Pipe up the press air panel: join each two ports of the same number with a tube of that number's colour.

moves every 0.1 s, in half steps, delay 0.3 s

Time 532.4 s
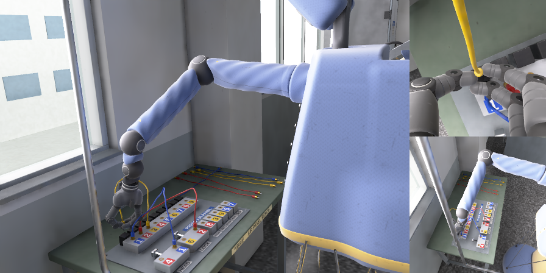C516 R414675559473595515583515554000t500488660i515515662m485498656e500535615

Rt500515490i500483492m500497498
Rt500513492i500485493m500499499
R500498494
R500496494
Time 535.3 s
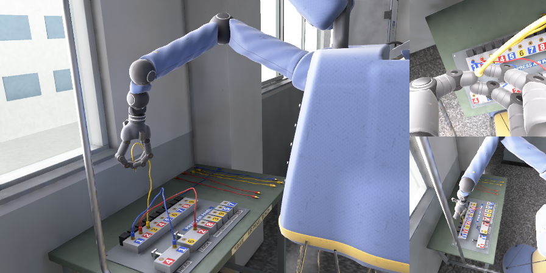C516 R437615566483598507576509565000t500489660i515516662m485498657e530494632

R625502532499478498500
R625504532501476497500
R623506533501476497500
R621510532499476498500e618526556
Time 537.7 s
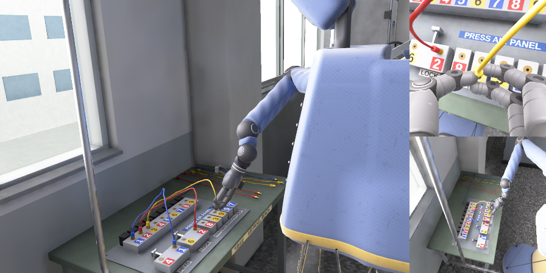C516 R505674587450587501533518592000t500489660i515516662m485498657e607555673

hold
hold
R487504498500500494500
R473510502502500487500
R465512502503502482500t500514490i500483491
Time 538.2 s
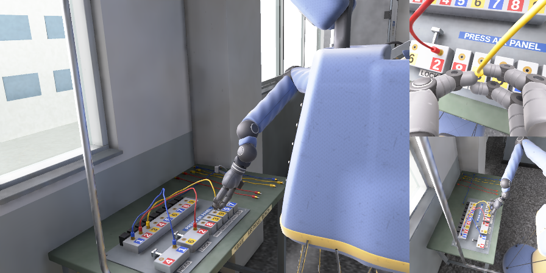C516 R505674587450587501533519592000t500489660i515516662m485499657e607555673

R465514502503502482500t500516488i500481490m500495496
R478514503505500488500t500518487i500479489m500493495
R490512501502500493500m500494495
R499508498t500516489i500481491m500495497
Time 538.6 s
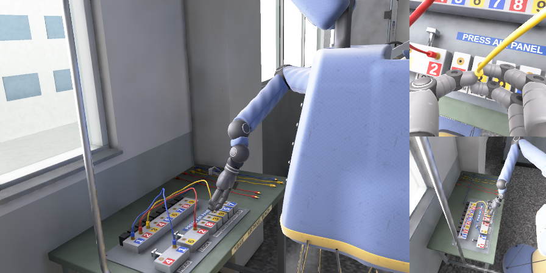C516 R499676588458591501535515592000t500489660i515516662m485499657e589552671

R501506497t500513491i500484492m500498498
R501504497
R499504496
R499504496
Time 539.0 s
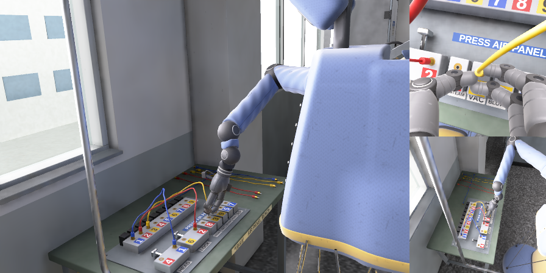C516 R497680589463593502536512592000t500489660i515516662m485498657e585552670

R501504497
R503504497
R503504497
R502504499t500514490i500483491m500497497
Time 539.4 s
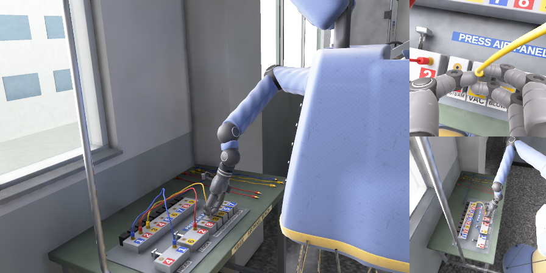C516 R497681589463593502536512593000t500489660i515516662m485499657e584553670

R501504502t500516489i500481490m500495497e508500500
R501504497t500518488i500479489m500493496
R504506492t500520486i500477487m500492494
R505506496t500521484i500475486m500490493
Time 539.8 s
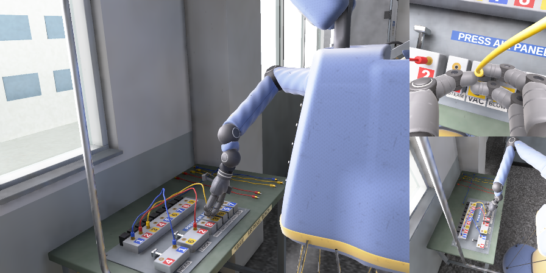C516 R497682589462593503536512592000t500489660i515516662m485499657e584553670

R504506499t500523482i500473484m500489492
R504508499
R505508496m500489492
hold
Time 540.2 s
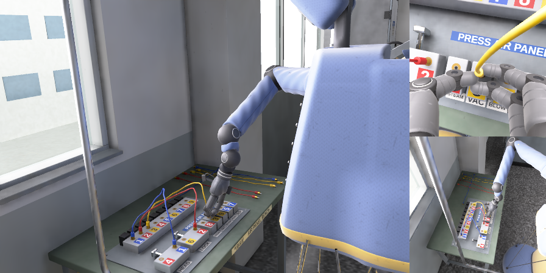C516 R497682589462593503536512593000t500489659i515516662m485498657e584553670

hold
hold
R504504499
R502504499
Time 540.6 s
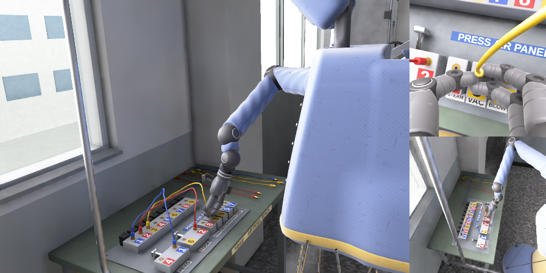C516 R497682589462592503536512593000t500489659i515516662m485498656e584553670

R501504497
R502504493
R505504496
R506504500
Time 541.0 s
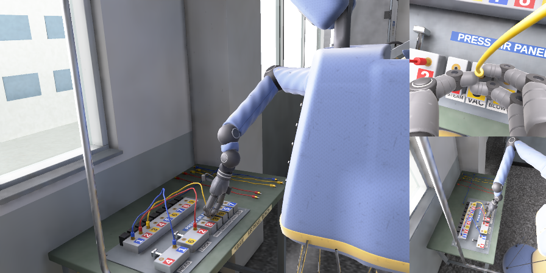C516 R497682589462593503536512592000t500490659i515516662m485498656e584553670

hold
R505506496
R505506496
hold
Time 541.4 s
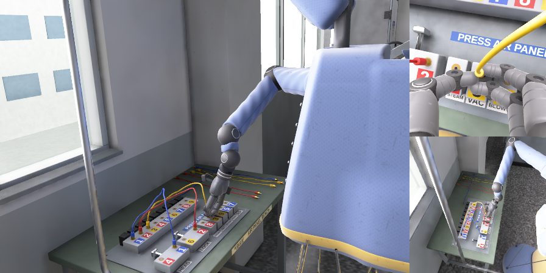C516 R497682589462593503536512592000t500489659i515516662m485498656e584554670

hold
R508506498
R510506497
R511506496
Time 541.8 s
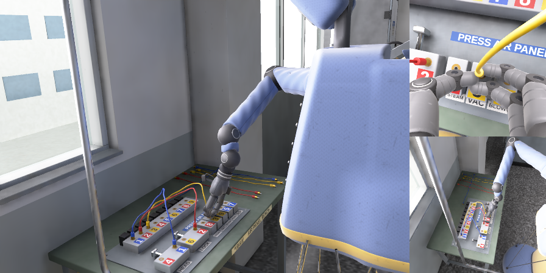C516 R497682589462592503536512592000t500490659i515516662m485498656e584554670

R512508498
hold
R510506497t500523484i500473483
R510506497
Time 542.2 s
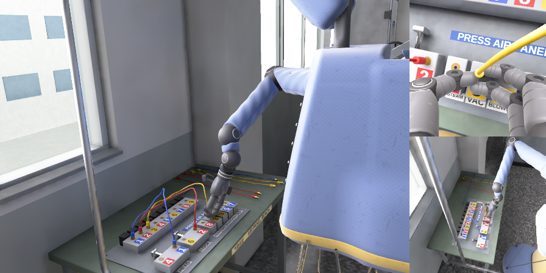C516 R497683589462592503536512592000t500489659i515516662m485498657e585554670

hold
hold
R505502496t500512492i500485492m500495496
R503498497t500500499i500499500m500499500
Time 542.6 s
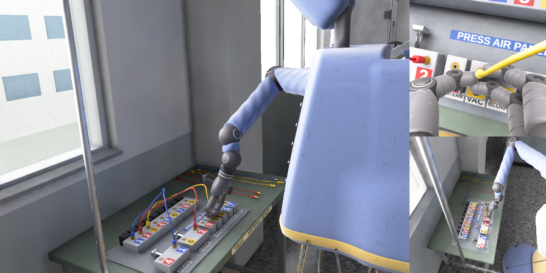C516 R498683589462592503536512593000t500489659i515516662m485497657e586554670

R503498497501500496500t500498500i500501500m500501500
R501494497500500494500t500497500i500503500m500503500
R497484497497500484500t500497500i500504500m500505500
R493474498496502474500t500493500i500507499m500514501e443456486
R492470496495502470500t500495499i500505498m500515502e434452483
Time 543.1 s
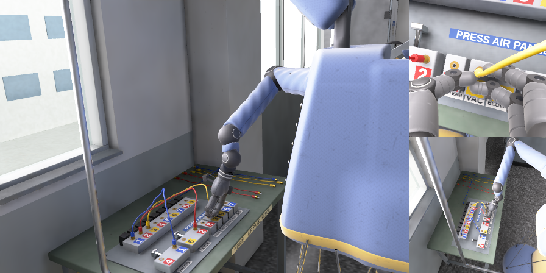C516 R498683589464593503536511593000t500487660i515518663m485499657e584553670

R493472498496500472500i500500498m500513502e447458483
R497482499497500482500i500495498m500508502
R502492499i500495499
R504496499
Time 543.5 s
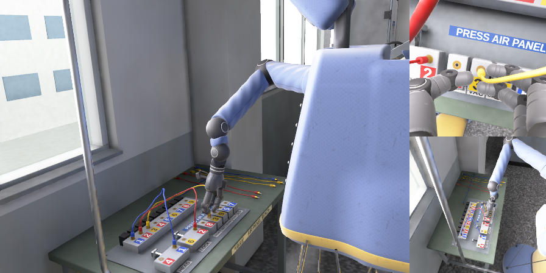C516 R497678589483599499539507592014t500481659i515523661m485513658e572544667

hold
hold
hold
R501498496
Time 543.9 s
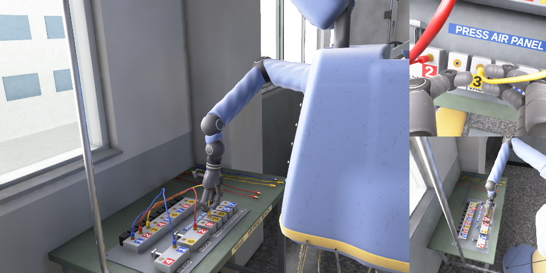C516 R497677589486599498539507592014t500481659i515518660m485517660e570542666

R501500496
hold
hold
hold
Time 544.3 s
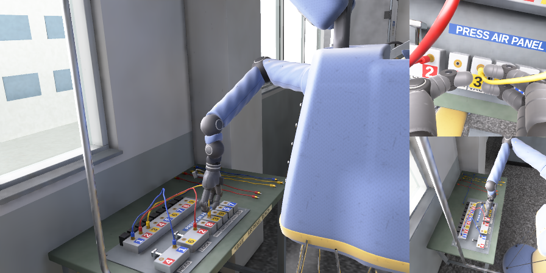C516 R497677589486599499539507592014t500481659i515518660m485517660e570543666

R506496500t500505500i500495500m500496501
R509496503502500499500
Ri500495500m500495500
R502498499t500504500i500495500m500494500
Ri500495500m500495500
